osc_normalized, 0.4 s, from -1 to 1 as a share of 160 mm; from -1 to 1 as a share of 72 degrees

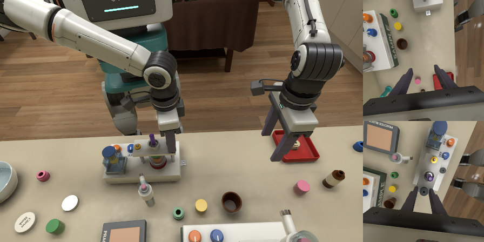R 469 61 162, 0 0 -100, -100 6 0, 38. L 573 324 197, 0 0 -100, -98 21 0, 72. Base. Camera 819 29 663, -64 13 -76, 24 97 -4

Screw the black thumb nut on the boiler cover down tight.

[-0.002, -0.001, -0.002, -0.001, 0.000, 0.620, 0.41, 0.000, 0.000, 0.000, 0.000, 0.000, 0.000, -0.13, 0.000, 0.000, 0.000]
